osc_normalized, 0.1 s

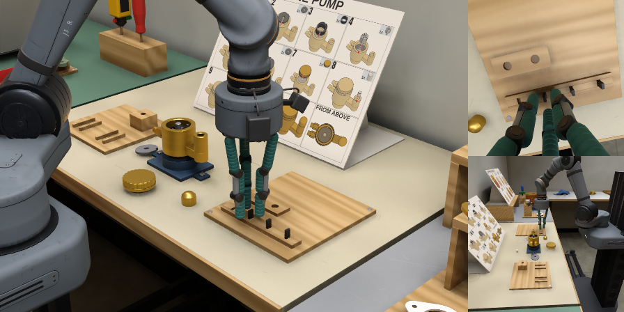R 414 -116 39, 0 0 -100, 47 -88 0, 20. Camera -300 -847 633, 61 65 -44, 73 -69 -1

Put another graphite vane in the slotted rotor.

[-0.002, -0.002, -0.003, 0.000, 0.000, 0.000, 0.75]
